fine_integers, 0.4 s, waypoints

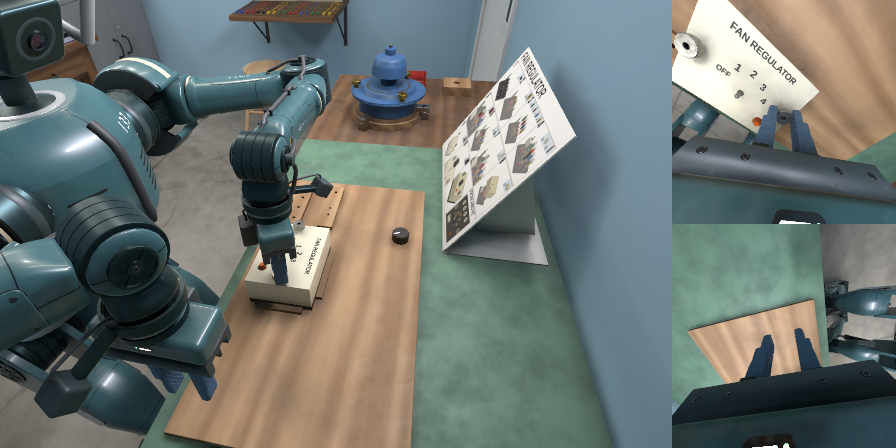R 351 -247 142, 0 0 -100, -100 2 0, 30. L 373 -20 83, 0 -1 -100, 47 -88 1, 20. Base. Camera 560 -424 548, -17 74 -65, 98 20 -3
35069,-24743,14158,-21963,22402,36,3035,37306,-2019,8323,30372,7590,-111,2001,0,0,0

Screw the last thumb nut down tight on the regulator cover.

35110,-24652,14112,-21945,22406,93,3034,37234,-2012,8395,31300,-900,-87,0,-19,2,1
